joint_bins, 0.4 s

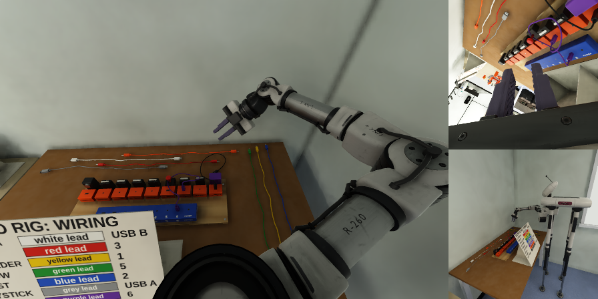R joints 68 105 -94 99 -33 66 56, 724 -4 1064, -3 71 -71, -63 -56 -54, 22. Torso joints 684. Base. Camera 250 -3 1476, 69 -3 -72, -4 -100 0

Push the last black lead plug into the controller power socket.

85 125 89 113 85 127 175 50 128 128 128 128
